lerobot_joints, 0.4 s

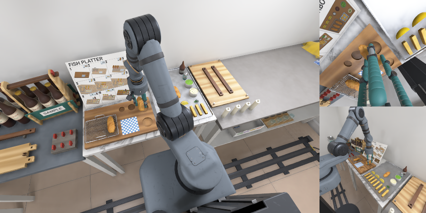R joints -14 -1 36 121 -8 27 8, 523 120 76, 0 -1 -100, 2 -100 1, 49. Torso joints 862. Base. Camera 8 150 803, 53 -15 -84, -27 -96 0
{"j1.pos": -14.2, "j2.pos": -0.9, "j3.pos": 35.9, "j4.pos": 121.0, "j5.pos": -8.0, "j6.pos": 26.8, "j7.pos": 8.2, "grip.pos": 39, "t1.pos": 861.9, "forward.pos": 0.0, "left.pos": 0.0, "turn_left.pos": 0.0}

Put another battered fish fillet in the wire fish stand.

{"j1.pos": -25.7, "j2.pos": -4.5, "j3.pos": 34.5, "j4.pos": 118.4, "j5.pos": -8.4, "j6.pos": 31.6, "j7.pos": 21.1, "grip.pos": 35, "t1.pos": 861.9, "forward.pos": 0.0, "left.pos": 0.0, "turn_left.pos": 0.0}
